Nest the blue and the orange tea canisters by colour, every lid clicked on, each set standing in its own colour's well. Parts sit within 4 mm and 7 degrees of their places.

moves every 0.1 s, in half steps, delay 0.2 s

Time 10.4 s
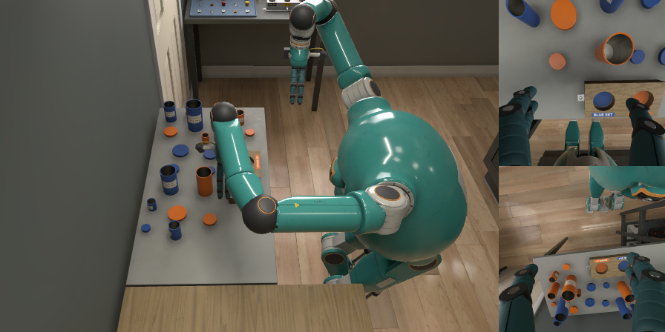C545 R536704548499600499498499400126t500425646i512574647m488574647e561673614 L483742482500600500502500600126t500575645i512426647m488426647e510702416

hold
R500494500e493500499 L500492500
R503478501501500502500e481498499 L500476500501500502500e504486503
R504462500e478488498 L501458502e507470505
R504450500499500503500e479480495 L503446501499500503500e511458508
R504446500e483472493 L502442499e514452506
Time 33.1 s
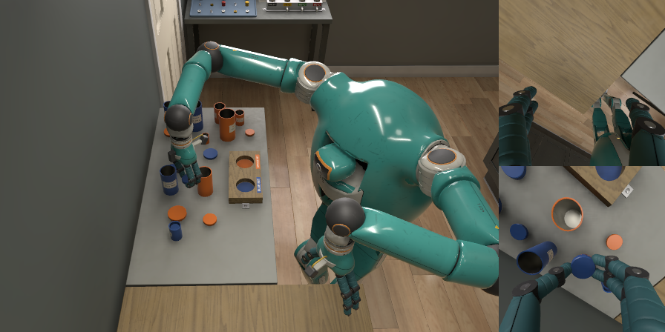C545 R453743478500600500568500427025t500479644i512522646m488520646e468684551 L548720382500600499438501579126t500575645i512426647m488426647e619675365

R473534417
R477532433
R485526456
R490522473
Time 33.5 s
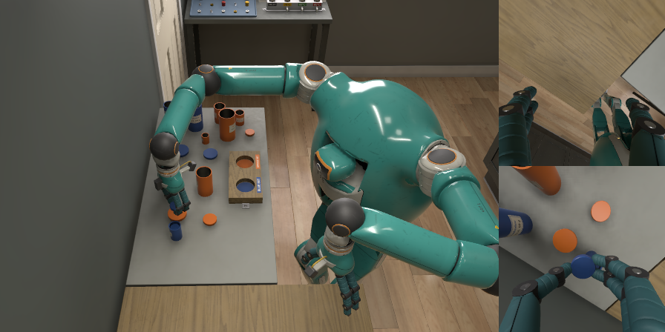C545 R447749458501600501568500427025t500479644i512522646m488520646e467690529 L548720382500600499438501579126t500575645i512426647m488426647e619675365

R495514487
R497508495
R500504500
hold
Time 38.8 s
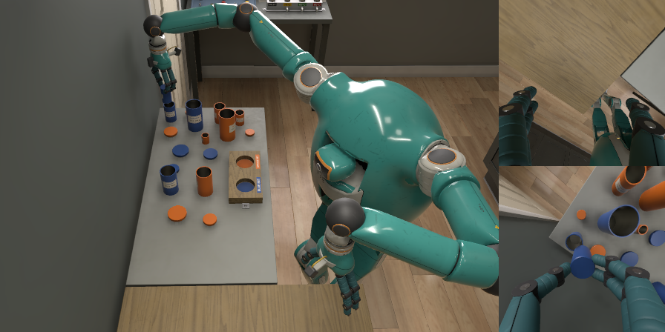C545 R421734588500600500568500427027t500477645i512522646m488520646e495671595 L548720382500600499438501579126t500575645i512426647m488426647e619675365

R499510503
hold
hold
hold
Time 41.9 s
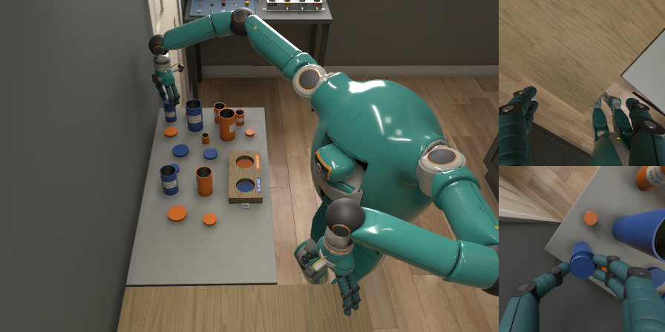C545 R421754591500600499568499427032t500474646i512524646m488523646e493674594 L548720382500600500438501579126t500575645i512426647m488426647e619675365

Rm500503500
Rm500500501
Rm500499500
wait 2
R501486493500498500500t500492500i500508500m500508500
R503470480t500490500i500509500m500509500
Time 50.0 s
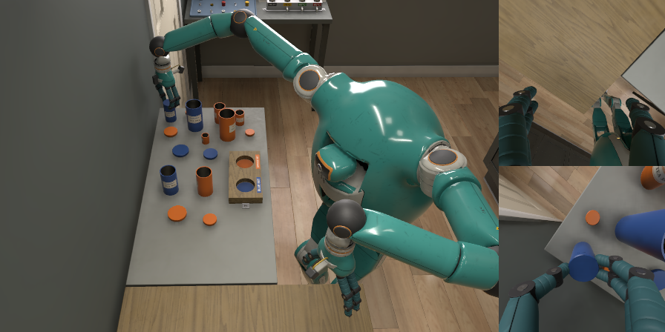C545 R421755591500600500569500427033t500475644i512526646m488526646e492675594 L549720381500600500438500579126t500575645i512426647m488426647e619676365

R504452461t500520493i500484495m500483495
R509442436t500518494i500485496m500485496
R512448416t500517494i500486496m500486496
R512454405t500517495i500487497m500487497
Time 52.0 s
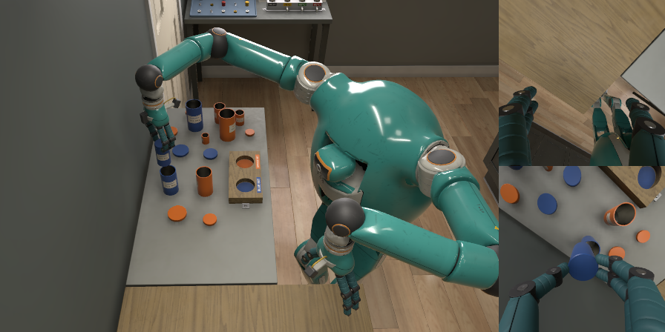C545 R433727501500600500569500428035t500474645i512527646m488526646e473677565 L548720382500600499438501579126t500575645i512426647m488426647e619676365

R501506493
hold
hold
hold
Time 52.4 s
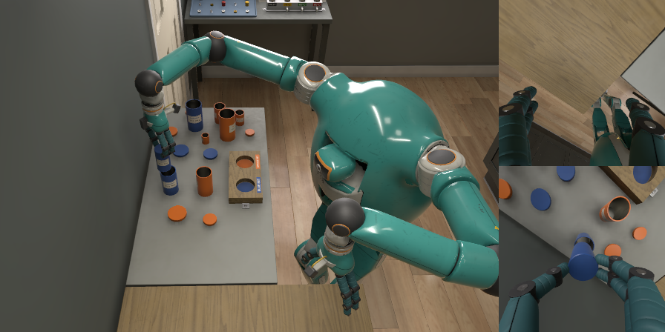C545 R433728498500600500569500428035t500474645i512527646m488526646e472678562 L548720382500600499438501579126t500575645i512426647m488426647e619676365

R504508500e503496505
R512516501499500498500e504496507
R512516501
R505514502499500498500
R503516501499500498500
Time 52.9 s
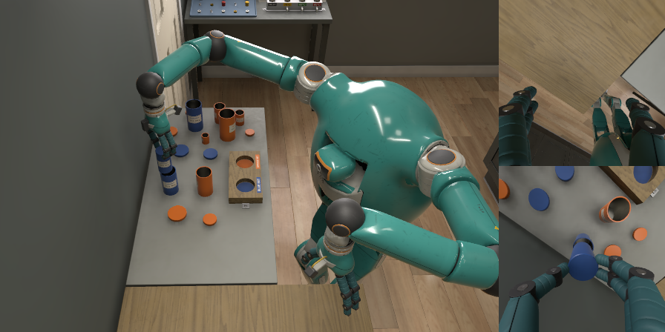C545 R434730498501600500569499428035t500474645i512527646m488526646e472678562 L548720382500600499438501579126t500575645i512426647m488426647e619676365

R500514500
R500518500
R503526501
R503540501
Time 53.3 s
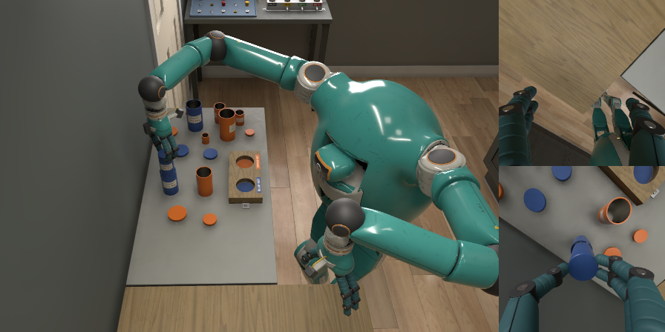C545 R435733498501600499569498427035t500474645i512527646m488526646e472679563 L548720382500600500438501579126t500575645i512426647m488426647e619675365

R501552502
R500552500
R500542500
R500528500
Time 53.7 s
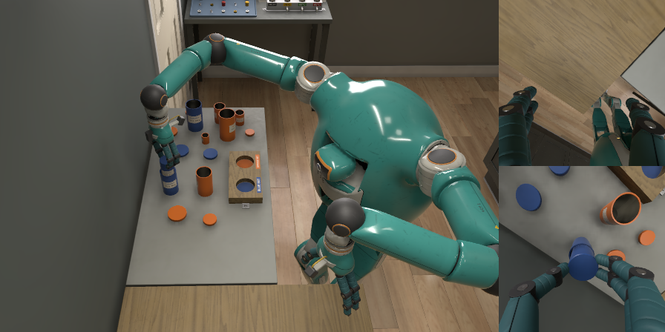C545 R435741498501600499569498427035t500474645i512527646m488526646e472682564 L548720382500600499438501579126t500575645i512426647m488426647e619675365

R500518500
R500510500
R500506500
hold
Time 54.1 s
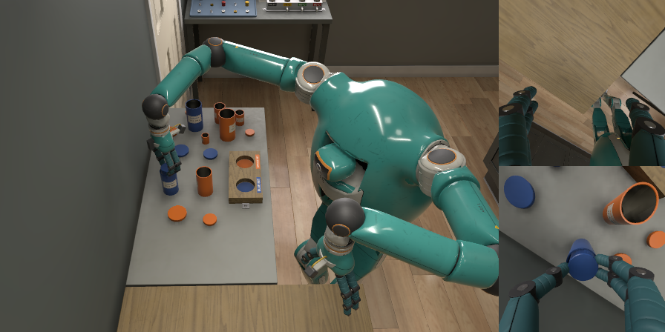C545 R435748498501600499569498427035t500474645i512527646m488526646e471685564 L548720382500600499438501579126t500575645i512426647m488426647e619675365

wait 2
Rt500507498i500495499m500494499
Rt500501500i500499500m500499500
Rt500498500i500501500m500502500
R500500500t500497500i500503500m500503500
Rt500497500i500504500m500504500
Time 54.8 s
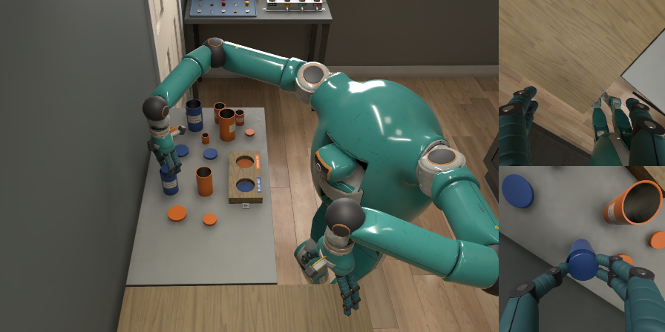C545 R435749498501600499569498428036t500473645i512527647m488527647e471685564 L548720382500600499438501579126t500575645i512426647m488426647e619675365

Rt500495500i500505500m500505500
Rt500495500i500503500
hold
Rm500501500
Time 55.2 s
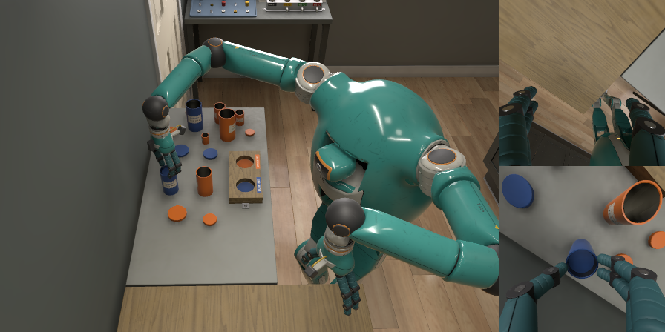C545 R435749498501600499569498428044t500470645i512531647m488531647e471685564 L548720382500600499438501579126t500575645i512426647m488426647e619675365

hold
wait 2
R507488510t500492500i500509500m500508500
R517476523t500490500i500510500m500510500
R531478545
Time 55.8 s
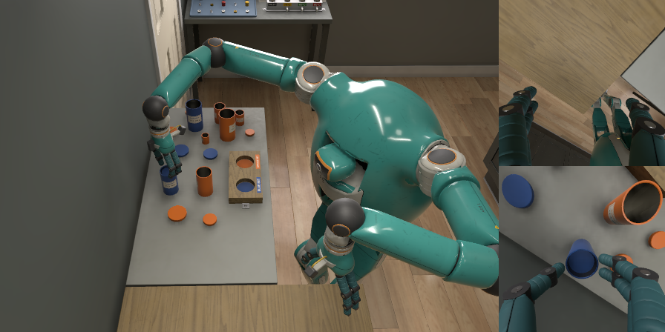C545 R436749499501600499569498428049t500466645i512533647m488533647e471685564 L548720382500600500438501579126t500575645i512426647m488426647e619675365

R547490566
R558502578500500500500
R561514583
R560524581
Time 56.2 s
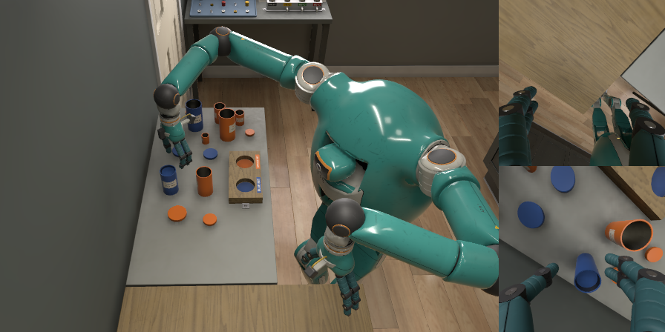C545 R443745510501600499569499428068t500457645i512542647m488542647e476681574 L548720382500600500438500579126t500575645i512426647m488426647e619675365

R559530580502500499500
R556540579
R552550572500500500500
R542554557
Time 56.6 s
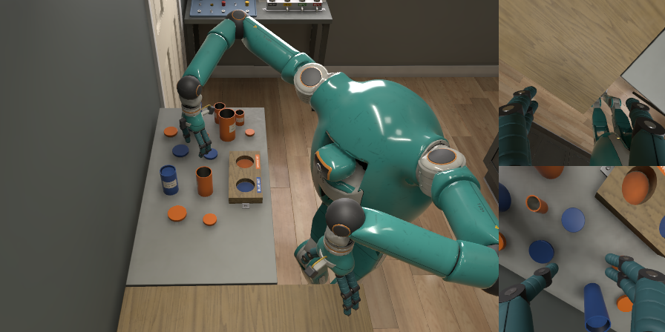C545 R456751528500600500569500428069t500456645i512542647m488543647e489674590 L548720382500600500438500579126t500575645i512426647m488426647e619675365

R529552541
R515542524
R507530510
R503518501
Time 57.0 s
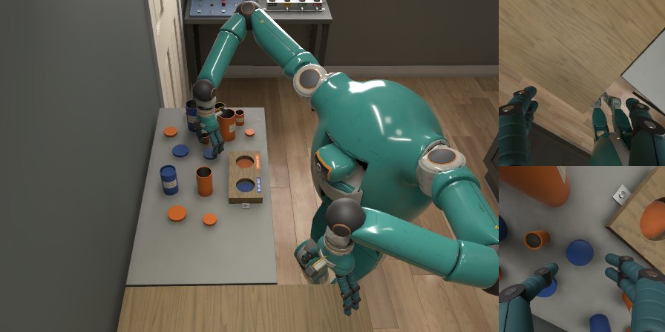C545 R464763539500600500569500428069t500456645i512542647m488543647e497669597 L548720382500600500438500579126t500575645i512426647m488426647e619675365

R500508500
hold
hold
R499514503t500505500i500496500m500496500
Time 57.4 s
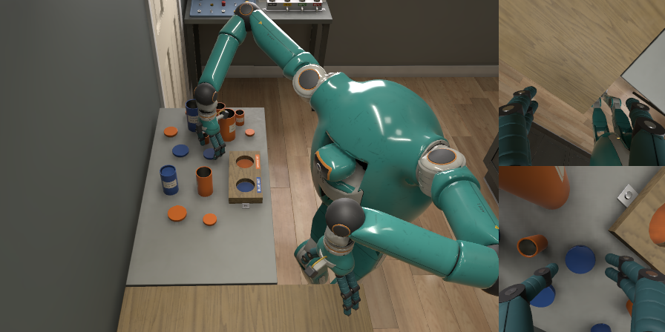C545 R465766540500600500569500428069t500456645i512542647m488543647e497670596 L548720382500600499438501579126t500575645i512426647m488426647e619675365

R497526504i500495500m500495500
R499526503t500505500i500495500
R498518501t500505500i500495500m500495500
R498510501t500505500i500495500m500495500
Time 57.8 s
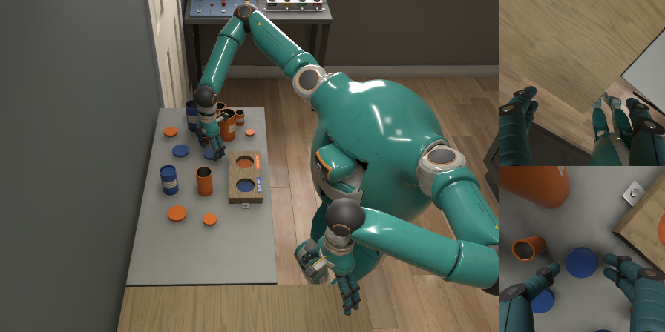C545 R465770540500600500569500428062t500460645i512539647m488539647e496671596 L548720382500600499438501579126t500575645i512426647m488426647e619675365

Rt500505500i500495500m500495500
Rt500505500i500495500m500495500
Rt500505500i500495500m500495500
Rt500505500i500495500m500495500
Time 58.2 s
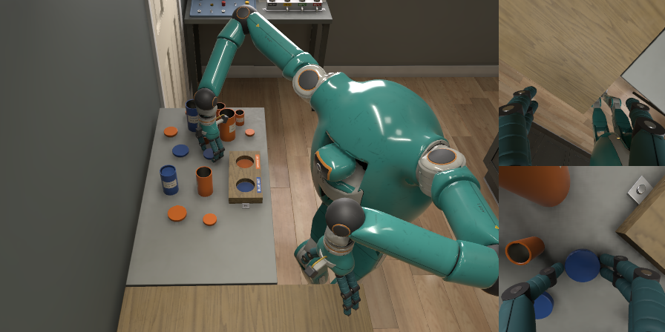C545 R464771540500600500569500428050t500466645i512533647m488534647e495672596 L548720382500600499438501579126t500575645i512426647m488426647e619675365

Rt500499500i500499500m500495500
Rt500506499i500495499m500496499
Rt500520494i500485496m500486496
R500498500t500534487i500475492m500477492
R498484496t500537484i500472491m500473491
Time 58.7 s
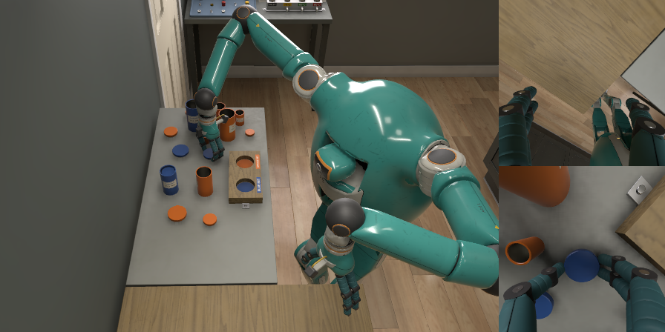C545 R465771540500600500569500428046t500467646i512531647m488530647e495672596 L548720382500600499438501579126t500575645i512426647m488426647e619675365

R494468489i500471491m500472491
R483452477
R474442464
R464438449
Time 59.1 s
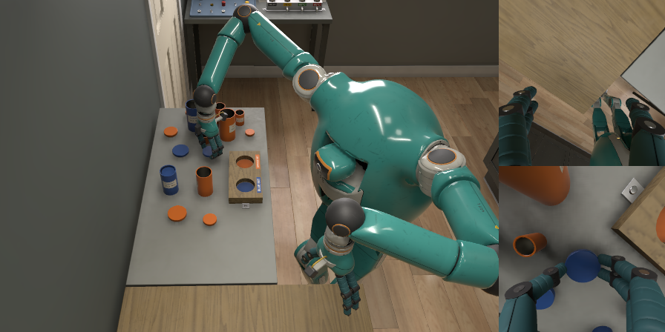C545 R464767539500600500569500428042t500470645i512530646m488529646e495671596 L548720382500600499438501579126t500575645i512426647m488426647e619675365

R457442441
R452448435501500502500e457520462
R451454433e453518450
R450458432e452518444
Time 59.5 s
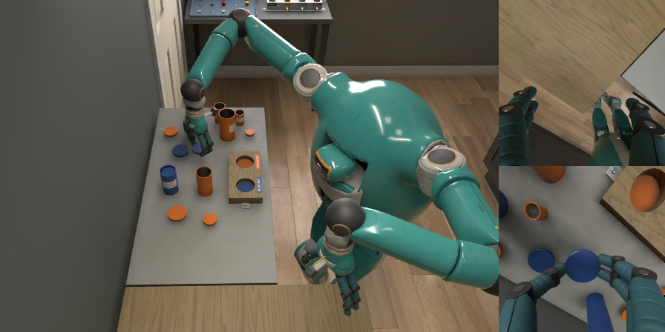C545 R455754528500600500569500428042t500470645i512530646m488529646e491674592 L548720382500600499438501579126t500575645i512426647m488426647e619675365

R449464430
R447468426
R450476427
R453486434
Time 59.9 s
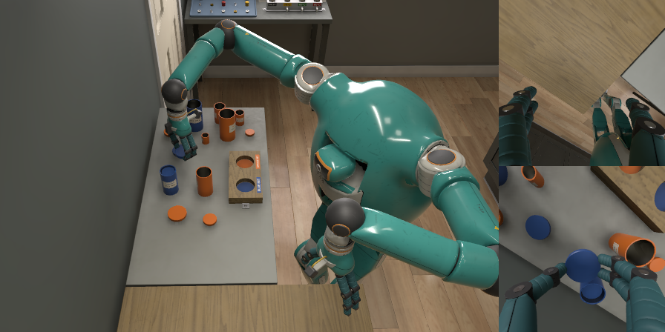C545 R444745512500600500569500428042t500470645i512530646m488529646e480678580 L548720382500600499438501579126t500575645i512426647m488426647e619676365

R462496446
R474508464
R485514481
R494514492
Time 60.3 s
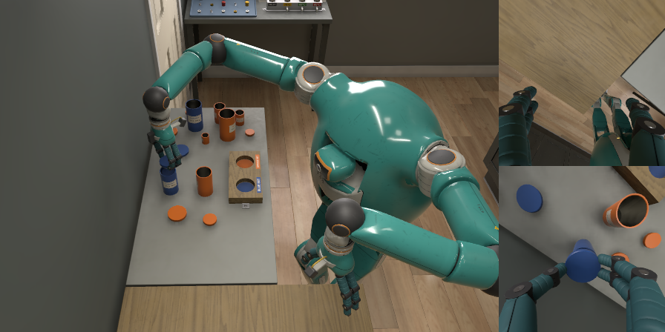C545 R435742499500600500569500428042t500470645i512530646m488529646e472682565 L548720382500600499438501579126t500575645i512426647m488426647e619676365

R499508498
R500504500
hold
hold
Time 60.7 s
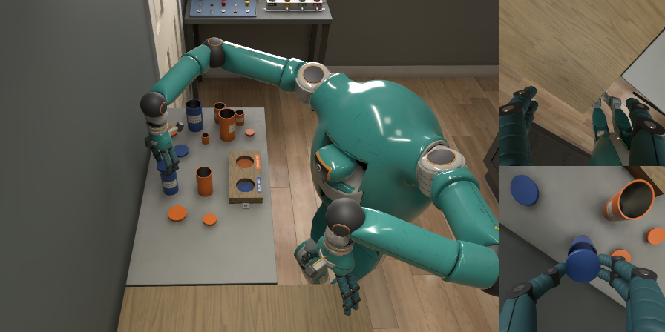C545 R434745497500600500569500428042t500470645i512530646m488529646e471684562 L548720382500600499438501579126t500575645i512426647m488426647e619676365

hold
R503506505
R506514508
R506516506
R503516501
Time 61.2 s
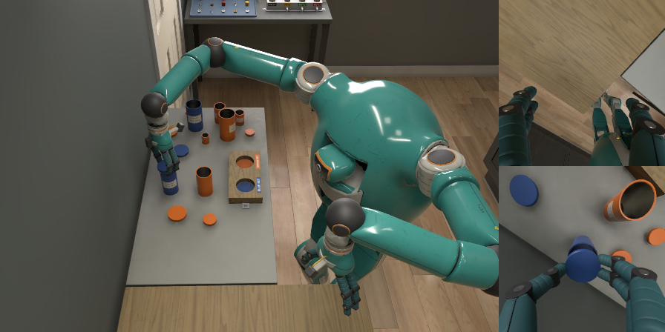C545 R434746498499600500569500427042t500470645i512530646m488529646e471684563 L548720382500600499438501579126t500575645i512426647m488426647e619676365

R502516499
R502516499
R500516500e501496497
R500518500e499502498
